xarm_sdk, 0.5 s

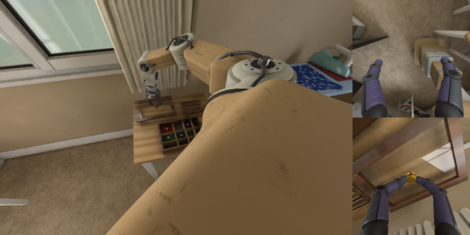R 461 -440 65, 5 1 -100, 97 25 6, 15, tips 0 -15 145, 0 16 146. L 330 290 320, 0 0 -100, 0 -100 0, 126, tips 0 75 146, 0 -74 147. Base. Head -58 54. Camera 59 -63 656, 31 -50 -81, -85 -53 0
right.set_servo_cartesian([461.5, -439.6, 65.5, 176.8, 0.0, 104.3])
right.set_gripper_position(98)
right.move_thumb(0.0, -15.4, 145.3)
right.move_index(0.0, 15.8, 145.8)
left.set_servo_cartesian([330.4, 290.0, 320.2, -180.0, 0.1, 0.1])
left.set_gripper_position(850)
left.move_thumb(0.0, 74.6, 146.0)
left.move_index(0.0, -74.0, 146.6)
base.move(0.0, 0.0, 0.0)
head.move(-58.0, 53.7)

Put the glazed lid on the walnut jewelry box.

right.set_servo_cartesian([353.7, -410.5, 128.3, 176.8, 0.0, 104.8])
right.set_gripper_position(0)
right.move_thumb(0.0, 5.4, 135.0)
right.move_index(0.0, -14.0, 130.0)
left.set_servo_cartesian([329.4, 289.9, 320.5, -180.0, 0.1, 0.1])
head.move(-57.9, 53.7)
